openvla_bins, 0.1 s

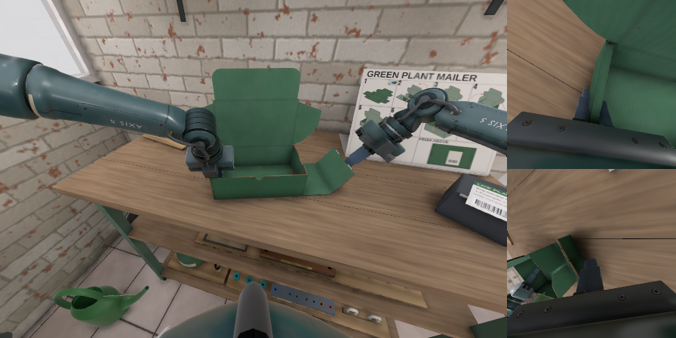R 281 -16 503, -53 60 60, 82 53 20, 0. L -108 18 508, -3 45 89, 100 -3 5, 9. Base. Head 0 38. Camera 351, 0 -79 -62

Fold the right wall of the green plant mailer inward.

126 131 132 129 122 134 1 128 128 128 128 128 128 18 128 128 128 128 128
